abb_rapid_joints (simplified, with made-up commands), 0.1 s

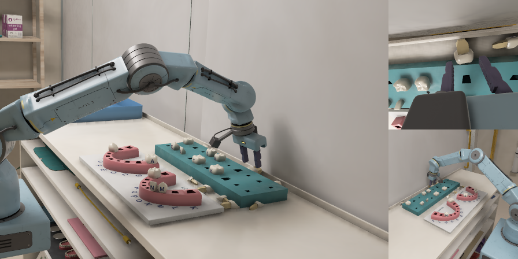R joints 24 59 38 63 -53 61 -9, 766 -76 56, 28 4 -96, 10 -99 -1, 45. Torso joints 495. Base. Camera -87 -1200 471, 50 84 -23, 87 -50 6
MoveAbsJ [24.3,59.1,38.4,62.8,-52.9,61.5,-9.4], v10, fine, tool0;
g_MoveTo 44.7;
Set_torso [495.4];
Set_base [0.0,0.0,0.0];

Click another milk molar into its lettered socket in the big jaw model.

MoveAbsJ [24.1,59.5,38.0,62.9,-53.1,60.5,-8.7], v60, fine, tool0;
Set_base [0.0,-0.1,0.0];
